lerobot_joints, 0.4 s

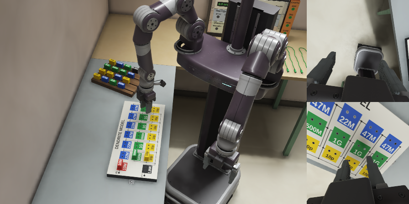R joints 22 28 67 95 -2 -9 -2, 265 -270 92, 0 1 -100, -30 -95 -1, 38. L joints 7 40 16 87 0 37 -7, 502 242 253, 0 0 -100, 0 -100 0, 94. Torso joints 831. Base. Camera 1270 464 1270, -61 -42 -67, -60 80 4
{"right_j1.pos": 22.0, "right_j2.pos": 27.6, "right_j3.pos": 66.6, "right_j4.pos": 95.0, "right_j5.pos": -2.4, "right_j6.pos": -8.9, "right_j7.pos": -2.1, "right_grip.pos": 40, "left_j1.pos": 6.9, "left_j2.pos": 40.4, "left_j3.pos": 16.0, "left_j4.pos": 86.9, "left_j5.pos": 0.1, "left_j6.pos": 36.8, "left_j7.pos": -7.0, "left_grip.pos": 100, "t1.pos": 830.8, "forward.pos": 0.0, "left.pos": 0.0, "turn_left.pos": 0.0}

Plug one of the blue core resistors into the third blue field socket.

{"right_j1.pos": 47.6, "right_j2.pos": 26.1, "right_j3.pos": 69.4, "right_j4.pos": 98.4, "right_j5.pos": 0.4, "right_j6.pos": -13.5, "right_j7.pos": -13.2, "right_grip.pos": 40, "left_j1.pos": 6.9, "left_j2.pos": 40.4, "left_j3.pos": 16.0, "left_j4.pos": 86.9, "left_j5.pos": 0.0, "left_j6.pos": 36.7, "left_j7.pos": -6.9, "left_grip.pos": 100, "t1.pos": 830.8, "forward.pos": 0.0, "left.pos": 0.0, "turn_left.pos": 0.0}
